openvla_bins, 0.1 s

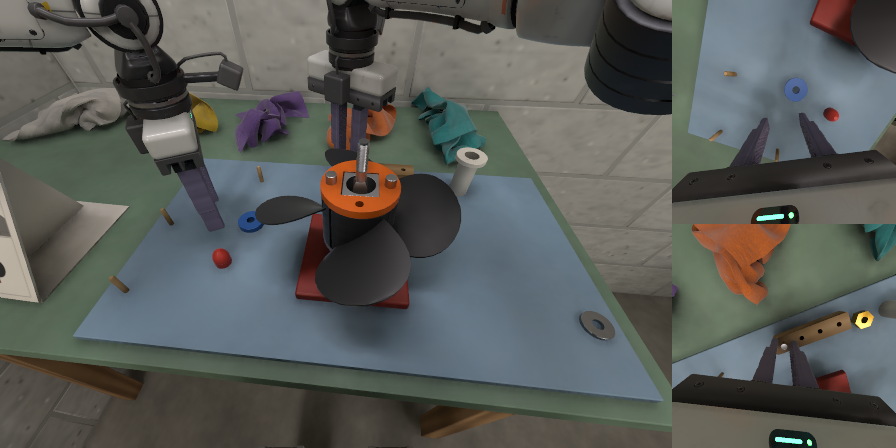R 21 -119 509, 0 67 74, 81 44 -39, 23. L -202 -25 443, 0 67 74, 41 68 -62, 56. Base. Head 0 48. Camera 354, 0 -67 -74

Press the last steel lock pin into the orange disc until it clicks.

128 128 128 128 128 128 0 128 128 128 128 128 128 112 128 128 128 128 128
